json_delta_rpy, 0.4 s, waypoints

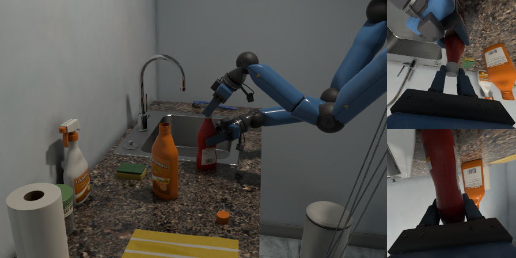R 683 58 119, 79 58 -21, -59 81 0, 52. L 677 53 227, 57 -4 -82, 7 100 0, 29. Camera 516 1328 681, 15 -91 -38, -98 -17 2

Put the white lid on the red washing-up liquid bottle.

{"right": {"position": {"x": -0.1, "y": 0.2, "z": -0.3}, "rotation": {"roll": 0.0, "pitch": -0.1, "yaw": 0.0}, "grip": 0.45}, "left": {"position": {"x": 0.5, "y": 0.0, "z": -2.5}, "rotation": {"roll": 0.0, "pitch": 0.0, "yaw": -18.1}, "grip": 0.01}}
